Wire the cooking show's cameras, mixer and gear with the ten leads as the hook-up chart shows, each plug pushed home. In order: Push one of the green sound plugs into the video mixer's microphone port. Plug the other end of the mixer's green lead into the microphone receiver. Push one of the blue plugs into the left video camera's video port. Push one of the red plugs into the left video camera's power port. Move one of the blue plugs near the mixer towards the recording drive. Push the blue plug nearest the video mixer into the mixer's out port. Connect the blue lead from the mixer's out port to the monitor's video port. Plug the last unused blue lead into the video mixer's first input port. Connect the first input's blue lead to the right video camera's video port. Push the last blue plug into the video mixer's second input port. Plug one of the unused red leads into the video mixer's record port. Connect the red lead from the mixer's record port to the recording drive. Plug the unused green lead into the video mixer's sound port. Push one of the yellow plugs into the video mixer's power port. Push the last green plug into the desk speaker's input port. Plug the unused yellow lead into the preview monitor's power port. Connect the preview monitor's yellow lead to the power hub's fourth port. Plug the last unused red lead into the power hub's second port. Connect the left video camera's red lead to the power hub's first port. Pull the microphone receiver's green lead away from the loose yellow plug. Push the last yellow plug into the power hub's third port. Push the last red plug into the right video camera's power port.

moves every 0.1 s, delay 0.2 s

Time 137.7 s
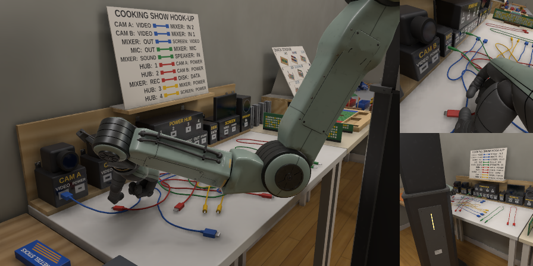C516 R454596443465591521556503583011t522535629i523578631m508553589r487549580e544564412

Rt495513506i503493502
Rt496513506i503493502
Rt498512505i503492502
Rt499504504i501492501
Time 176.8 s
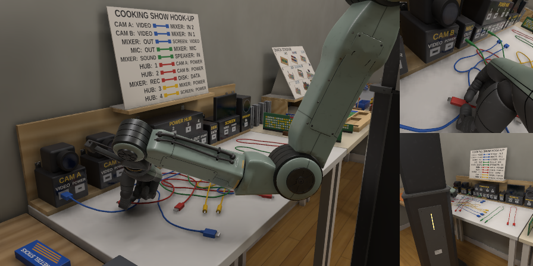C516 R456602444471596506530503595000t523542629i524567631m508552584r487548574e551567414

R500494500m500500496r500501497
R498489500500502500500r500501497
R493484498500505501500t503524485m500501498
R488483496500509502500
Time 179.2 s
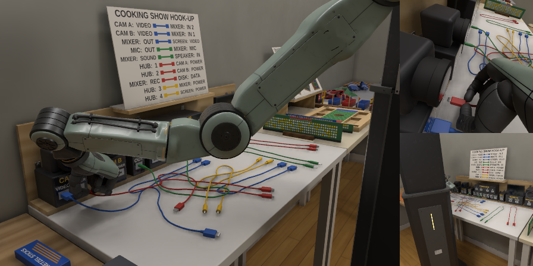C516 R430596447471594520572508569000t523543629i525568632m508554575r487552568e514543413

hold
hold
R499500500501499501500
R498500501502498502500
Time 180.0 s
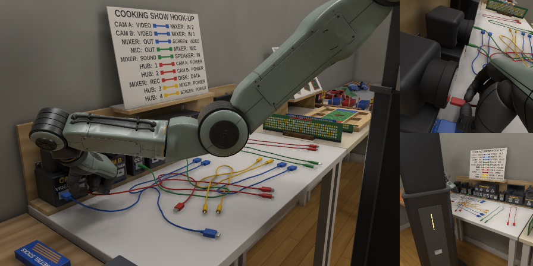C516 R428596448469593520571508570000t522543629i525568632m508554575r487552568e513542414

R497499502
R496499503
R494498503
R492498504
R492498505
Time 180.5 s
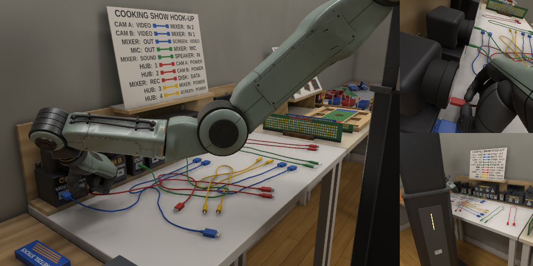C516 R428596448469593520571508570000t522543629i524568632m508554575r487552568e512542414

R492498504
R492499504
hold
hold
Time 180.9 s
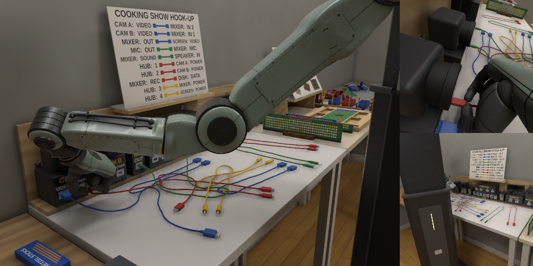C516 R428595448470593521571508570000t521543629i524568632m508554575r487552568e511541414

hold
hold
hold
hold
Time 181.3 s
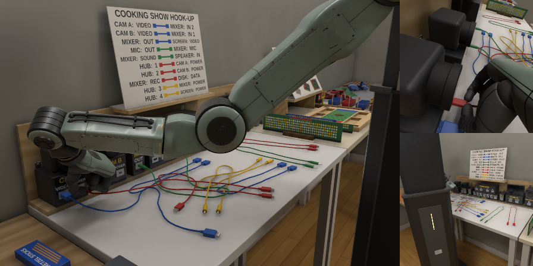C516 R427595448469593521571508570000t520543629i524568632m508554575r487552568e511541414

hold
hold
hold
hold
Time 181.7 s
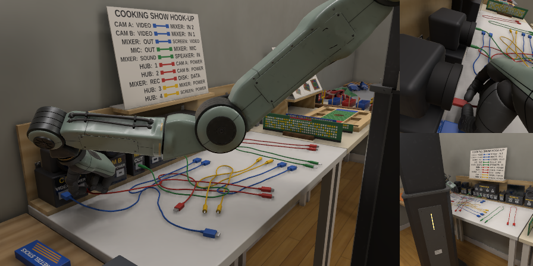C516 R427595448469593521571508570000t520543629i524568632m508554575r487552568e511541414

R493500504500501501500
hold
R492499504500502500500
R492499505499502500500
R492499505499501501500
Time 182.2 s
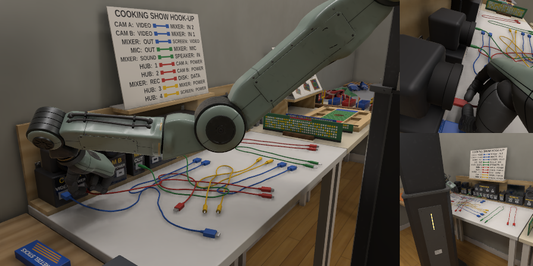C516 R427595448469593521572508569000t519543628i524568632m508554575r487552568e511540414

hold
hold
R494500503500500500500
Rt505517490i504481488
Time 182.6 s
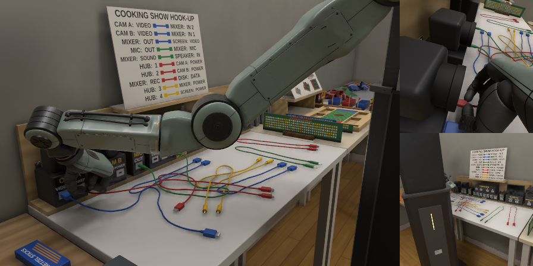C516 R426595449469593521573508568000t519543628i524568632m508554575r487552568e509539414

R495500503t501506497i501493496
Rt500499500i500499500
R497500502i500501500
R499500500t501498500
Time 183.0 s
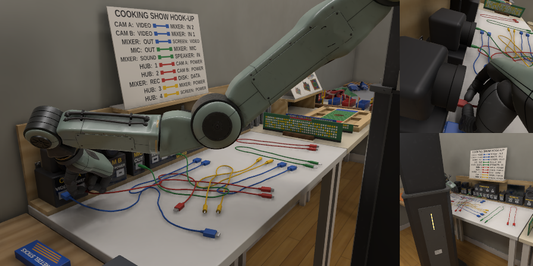C516 R426595449470593522573508568000t519543628i524569632m508554575r487552568e509539414

R501500499i500500499
R502499498t500496500i500502499
R502496498t501494500i499507499m500499504r500499503
R504492497t502491502i499511499m500498508r500499506
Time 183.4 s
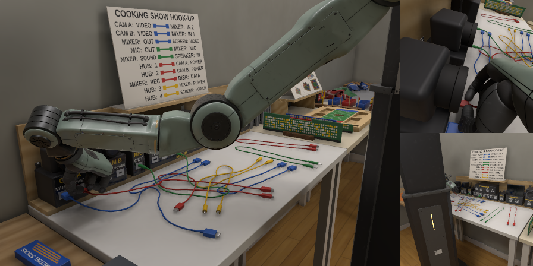C516 R426595449469593521573508568002t519542628i524571632m508554575r487552568e509539414

R509488495t502494500i499508499m500498509r500499506
R514485495500499500500t502497500i500503499m500499509r500499506
R519484501500495499500i500499500r500498505
R522484508500491498500m500500504r500498505
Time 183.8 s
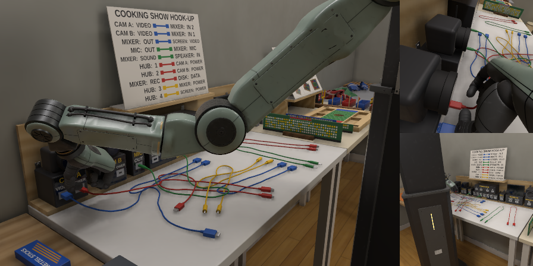C516 R429591447469593521573508568014t521533629i523580630m508552584r487551574e512541414

R525485517499487497500
R526486524499485497500
R528487529500483497500r500500501
R530487534500480496500
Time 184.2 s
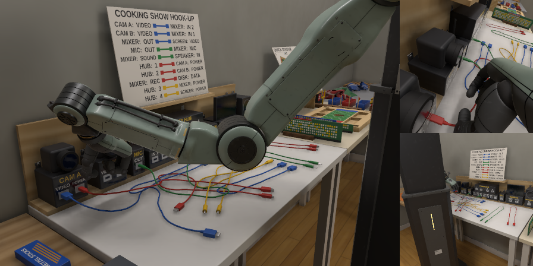C516 R439584452469594515561508579013t522533628i523579631m508552589r487548579e522551415

R532488537500479496500
R534492538501478496500
R535497539501478496500
R534499539502478496500
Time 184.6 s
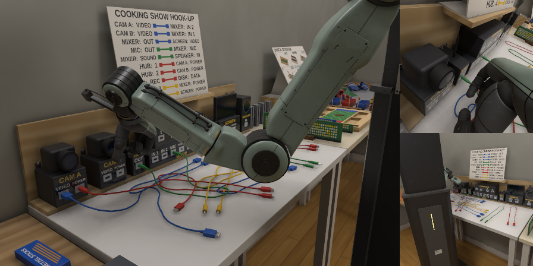C516 R453578466471596505534506594013t522533628i523579631m508552589r487548580e537560422

R534500539502477496500
R534500538502477496500
R534500538503478496500
R534500538503478497500
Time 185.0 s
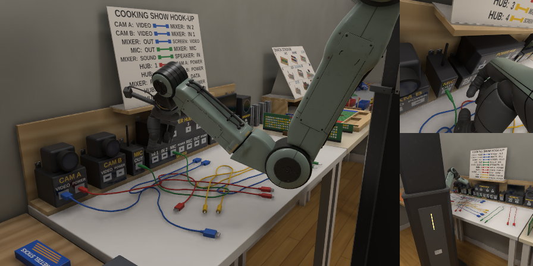C516 R468578483477597497499503600013t522533628i523579631m508552589r487548580e553567428

R534501538503478497500
R534505537503478497500
R533510536503479497500
R531515535504480497500
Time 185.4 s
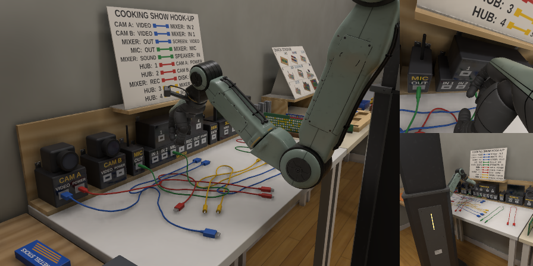C516 R484578500484598493465500594013t522533628i523579631m508552589r487548580e564569432

R530520534504480498500
R529523533504481499500
R526524529503483499500
R520524521503487499500
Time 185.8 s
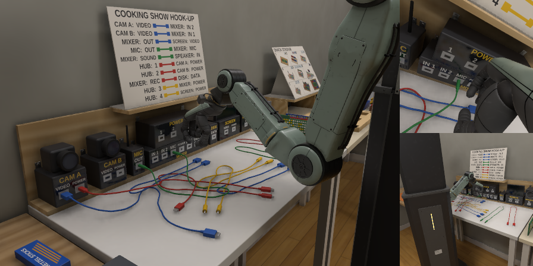C516 R498586516489599494437498577013t522533628i523579631m508552589r487548580e570570436

R513523514502492499500
R506518506
R501512501
R500506499501500500500
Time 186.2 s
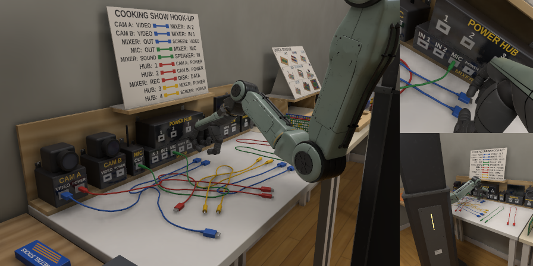C516 R506596524492600495424497565013t522533628i523579631m508552589r487548580e574569439

hold
hold
R499504500
R499510500
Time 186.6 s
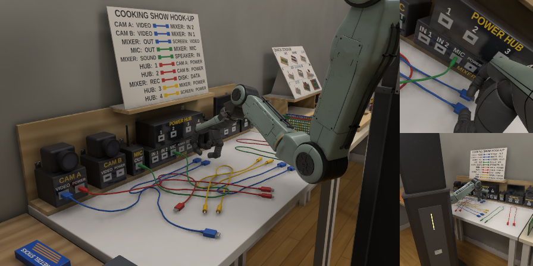C516 R506598524492600496424496565013t522533628i523579631m508552589r487548580e574570438

R500513499
R502513497
R506508494
R509504492
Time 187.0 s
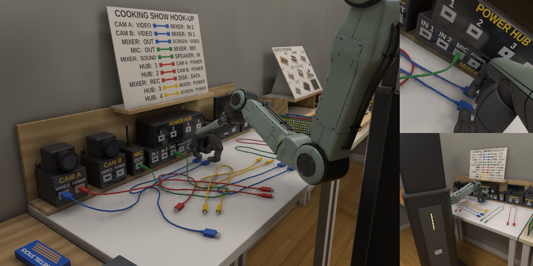C516 R506603524492600495424497565013t522533628i523579631m508552589r487548580e575570437

R508502493
R505501496
R501503500
R499504502
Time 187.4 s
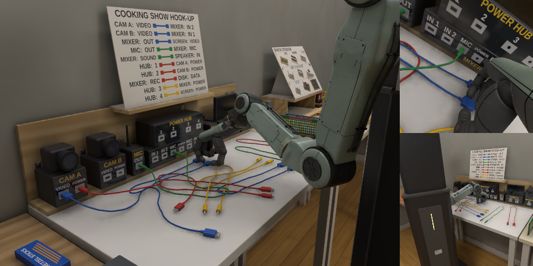C516 R509604521491600496424496565013t522533628i523579631m508552589r487548580e577571433

hold
R499500500
hold
hold
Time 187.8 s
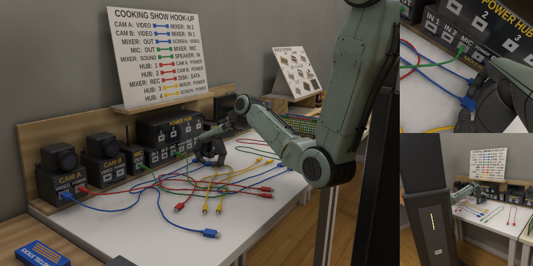C516 R509605522492600496424496565013t522533628i523579631m508552589r487548580e577571433

Rt500501500i500498500
Rt500505500i501495500
hold
Ri501495500
Ri500495500
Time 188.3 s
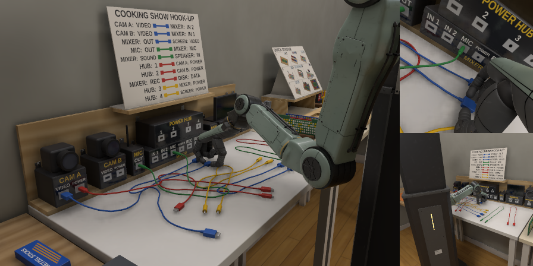C516 R509605521492600496424496565009t522536629i524576631m508552589r487548580e577571433

Rt500500499i500496498
Rt501510495i502489494m500500497r500500497
Rt503519490i504482489m500500496r500500496
Rt503522489i504481488
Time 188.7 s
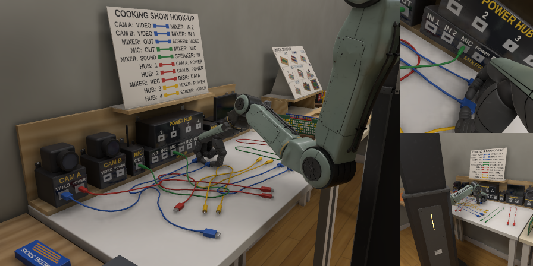C516 R509605521492600496424496565006t522537628i524572630m508552589r487548580e577571433

R500497500t503523488i504478487m500500496r500500496
R500494500m500500496
R500492500t503523488i504478487m500500496r500500497
R500492500i503478486m500500496r500501497
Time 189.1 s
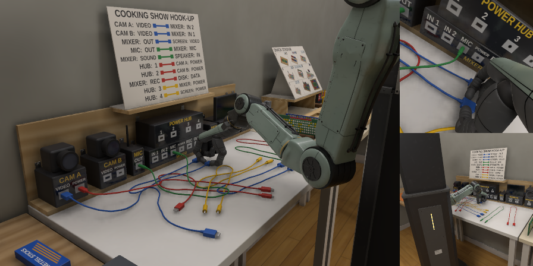C516 R509605522492600496424496565005t522538628i526572630m508552584r487549575e577571433

R500494500
Rm500500496r500501497
hold
Rm500501498r500501497
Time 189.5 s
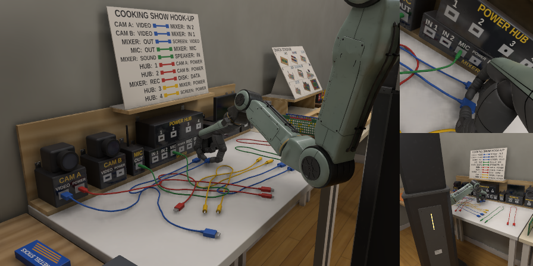C516 R509602521492600496424496565005t522538628i524572631m508552579r487549571e577571434

hold
R500501500m500502499r500501498
Re501493499
Re501487497
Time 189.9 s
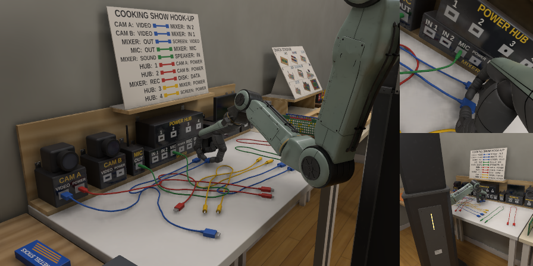C516 R509602521492600496424496565005t522538628i524572631m508553576r487551568e577571434

Re502484497
Re502485496
Re501486497
R500500500e501490498
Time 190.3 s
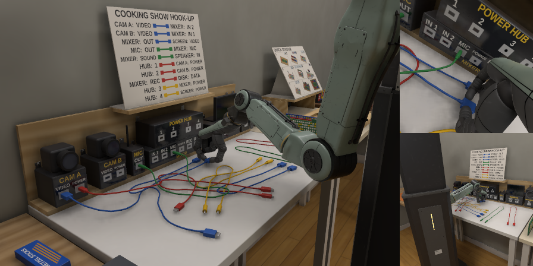C516 R509602522492600495424497565006t522538628i524572631m508554576r487551567e577566433

R500499500e500495499
hold
hold
R507499502500496500500
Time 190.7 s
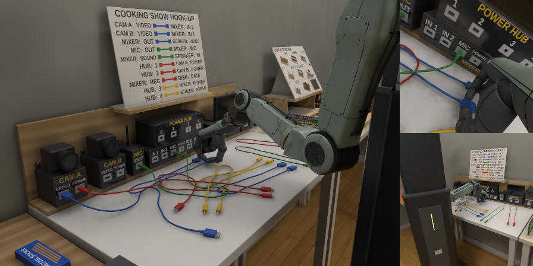C516 R509602522492600495424497565006t522538628i524572631m508554576r487551567e577562432

R515498505500491499500
R525497509500486499500
R534496512499481499500
R539496515499478499500
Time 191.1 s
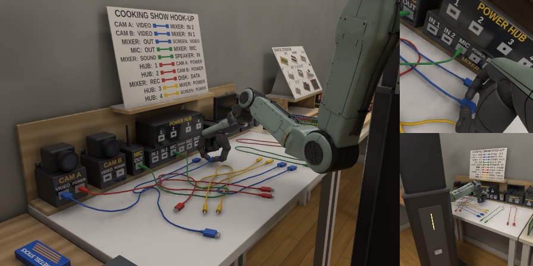C516 R513602523493600495418497558006t522538628i524572631m508554576r487551567e578562434

R539497515499476499500
R534498515498474498500
R528498514499474498500
R522499514499473498500
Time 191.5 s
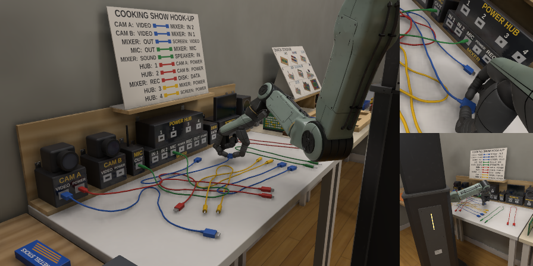C516 R530600529496600493404498526006t522538629i524572631m508554576r487551567e579559445

R516500514499472498500
R509501515499471498500
R503502516500472497500
R496502516500474498500
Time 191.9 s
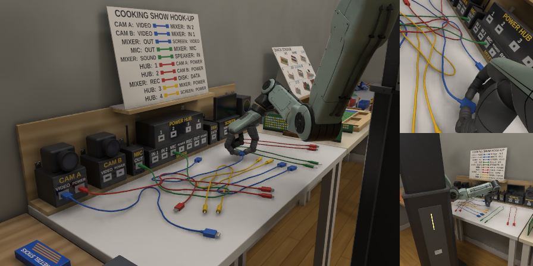C516 R539601535502600492401500484006t522538629i524572631m508554576r487551567e579552463

R492502516500477498500
R491504515501480498500
R492507512501484499500
R495507507501490500500
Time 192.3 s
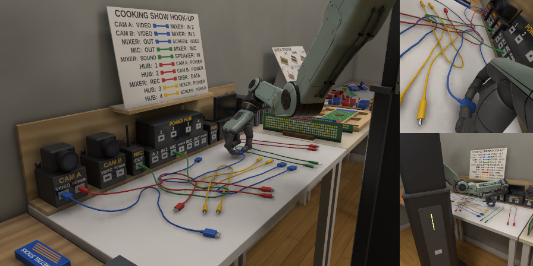C516 R538602542508599493415503448006t522538629i524572631m508554576r487551567e574539481

R498505503501496500500
R500503501
hold
R500500500500500500500
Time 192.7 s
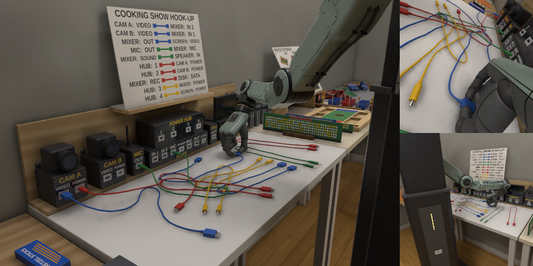C516 R536605545509599495422504437006t522538629i524572631m508554576r487551567e570531489

hold
Ri505479487r500501500
Rt501511495i502489494
Rt500499500i500499500r500499500
Ri500501500r500499500
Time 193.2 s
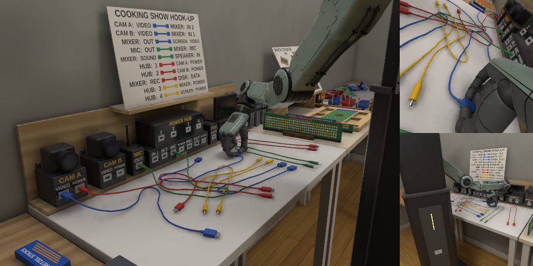C516 R536605545509599495422504437006t522538629i524572631m508554576r487551567e570531489

Rt500499500
Rt500499500i500501500
Rt500498500i500501500
Rt500494501i499506499m500500501r500500501
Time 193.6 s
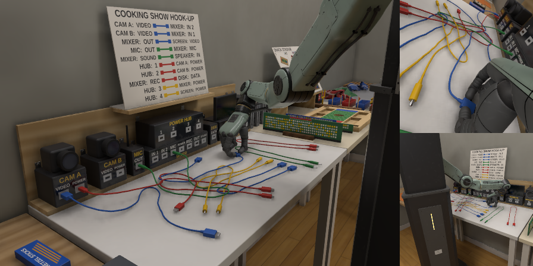C516 R536605545509599495422504437008t522537629i524573631m508554576r487551567e570531489

Rt500495500i499507499m500499506r500498506
Rt500497500i499505500m500498509r500497508
Rt500501499i500501500m500498509r500498508
Rt500502500m500500507r500500506
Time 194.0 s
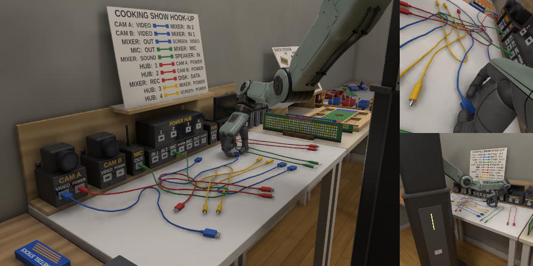C516 R536605545509599495422504437016t522531629i523579630m508553579r487549571e570531489

Rt500502500m500500505r500501504
hold
Rr500500502
R500497500
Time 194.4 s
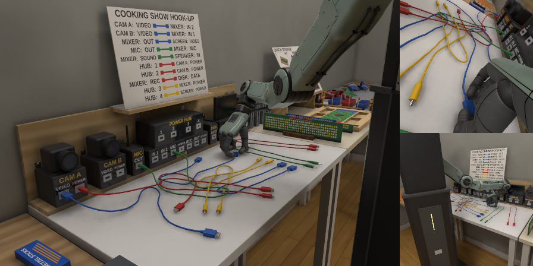C516 R536605545509599495422504437014t522533629i523580631m508552588r487549578e570531489

R500492500
R499484499500502500500
R498477499499505500500
R494474498499512499500
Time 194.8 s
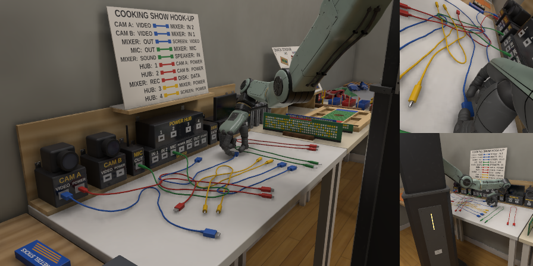C516 R536603545509599495422504438013t522534629i523580631m508552589r487548580e570531489

R490475497498520499500
R487479495497527499500
R485481495497531500500
R484485494496533500500
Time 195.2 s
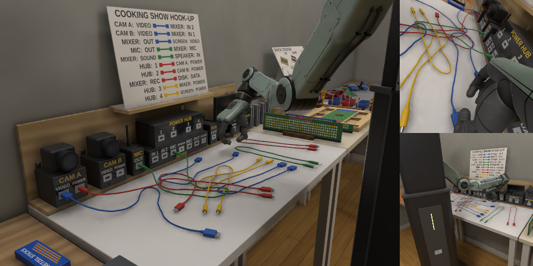C516 R532591544508599491410504457013t522534629i523580630m508552589r487548580e571536484

R484489494496534501500
R484493494497534501500
R484497493497533501500
R484500493497533502500
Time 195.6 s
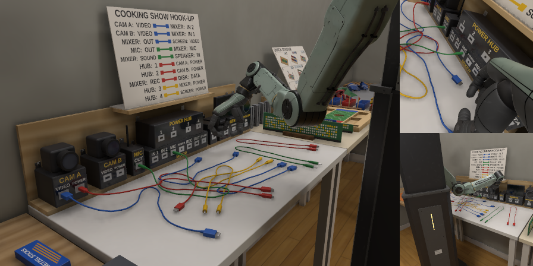C516 R525585542502599483400503507013t522534629i523580630m508552589r487548580e573545474

R484500493498533502500
R485500493498533502500
R484501492498533503500
R484501493499532503500
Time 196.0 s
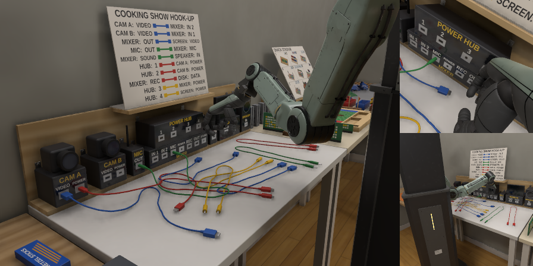C516 R518585539490598481417503555013t522534629i523580630m508552589r487548580e574553460

R484501493499532503500
R485502493499531503500
R485504493500530503500
R486507493500528503500
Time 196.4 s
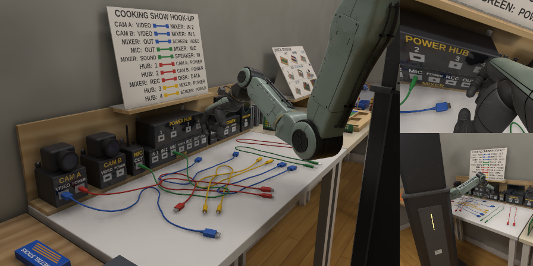C516 R510585536477596486454502589013t522534629i523580630m508552589r487548580e573558446

R486510493500527502500
R486512494500527502500
R486514494501526502500
R486515494501526502500
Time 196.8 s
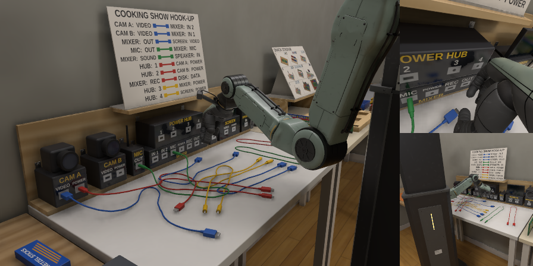C516 R503588533470595498495501600013t522534629i523580630m508552589r487548580e572560437

R488512494501523502500
R491509496501517502500
R494506497501511501500
hold
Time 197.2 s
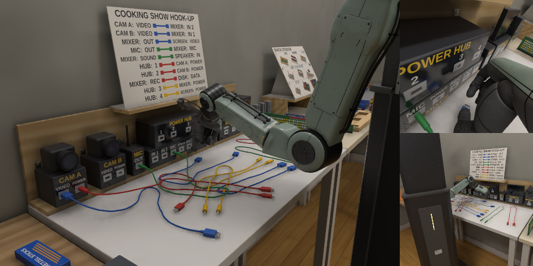C516 R498594532468594511532500595013t522534629i523580630m508552589r487548580e569560434

hold
hold
R499502501t500501500i500499500
R497505501499500500500t500504500i500495500
R495508502
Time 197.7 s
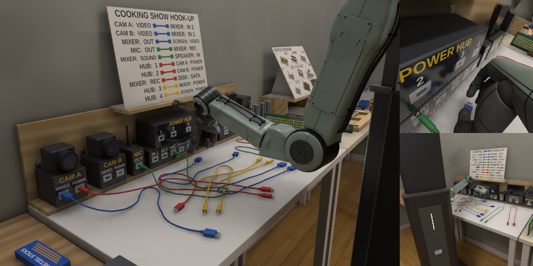C516 R497595531468594513538500593013t522534629i523580630m508552589r487548580e567560434

R493510503t500504500i501495500
R493510502i501495500
R494510502i501495500
R496511502t500502500i500495500
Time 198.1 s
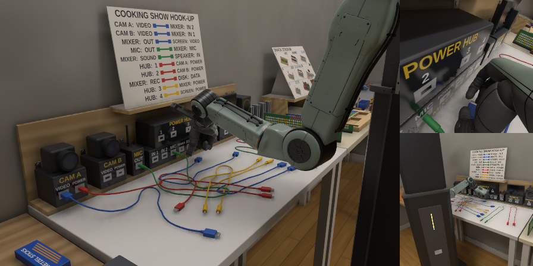C516 R495598532468594512538500593007t522537629i524575631m508552589r487548580e566559436

R497511501t500502500i500495500
R498510500t500503500i500495500
R500508500500499500500t500504500i501495500
R504505497500494500500t500505500i501495500
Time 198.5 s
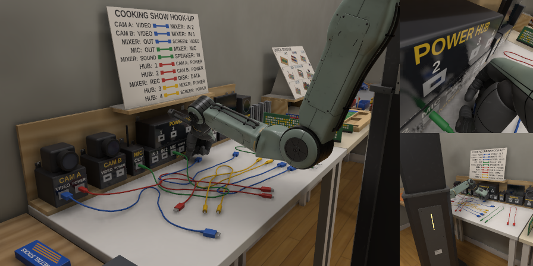C516 R493603533469594512538500593002t522540629i524569631m508552589r487548580e564559436

R509503494500488500500t500505500
R513501492500482501500t500505500
R516500491500477501500t500504500
R516500492500476500500t500505499i500498499
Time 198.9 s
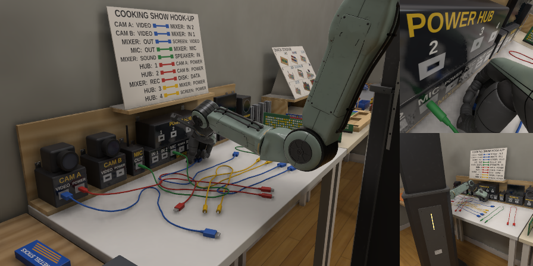C516 R494606532468594509529500596000t522545629i525563631m508552589r487548580e568560434

R516500494500477500500t499505499i500496498
R515500495500477500500t500505499
R515500495500476500500t500505499
R514500495500477501500t500506499
